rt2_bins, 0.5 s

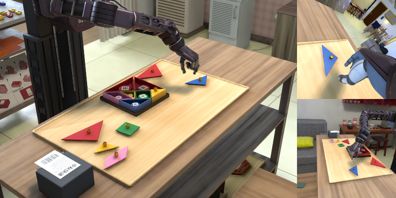R 569 116 81, 0 -1 -100, 89 45 -1, 16, tips 13 19 105, 13 60 105, 5 36 62, -8 34 55, -18 32 50. Base. Camera 1377 -1167 838, -54 68 -51, 79 62 -1

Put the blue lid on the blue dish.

0 138 167 104 128 128 146 203 128 128 128 128 128 128 128 128 128 128 128 128 128 128 128 128 128 128
